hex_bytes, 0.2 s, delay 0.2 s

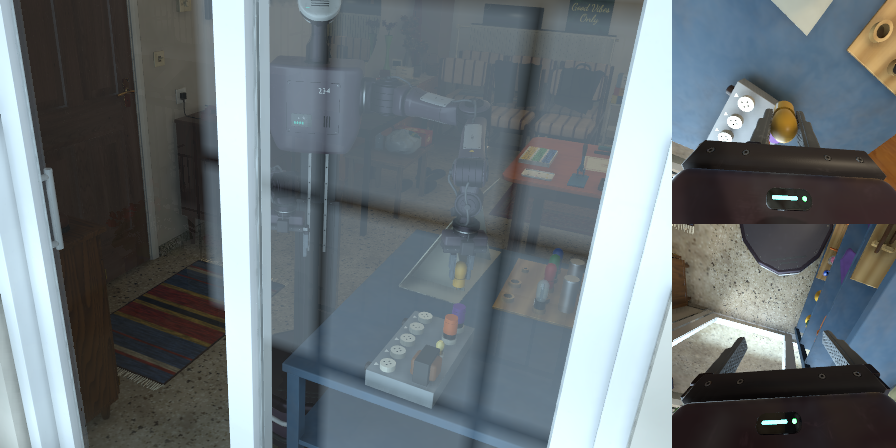R -122 834 1689, 0 100 0, 100 0 -9, 110. L 355 792 1493, 0 100 0, 100 0 4, 32. Base. Camera 961, 1 40 91, 100 -3 0

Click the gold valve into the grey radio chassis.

8008008008008008000007C567E8B18027F9706FDB800800800
